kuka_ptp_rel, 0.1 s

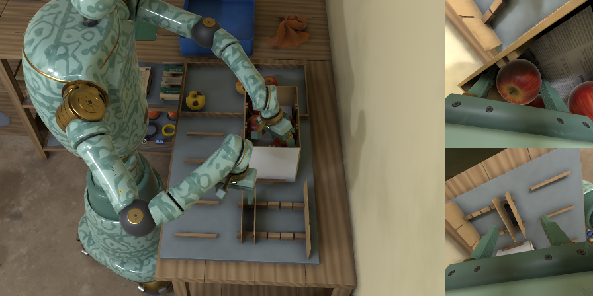R joints 56 53 -46 105 121 -135 10, 453 -320 206, -1 0 -100, -99 16 1, 78. L joints 84 -10 -97 46 91 -74 124, 601 -82 142, 34 -12 -93, -62 72 -32, 77. Torso joints 378. Base. Camera 483 -1120 1454, -5 61 -79, 100 5 -2

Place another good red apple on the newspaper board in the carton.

L: GRIP(84.8)
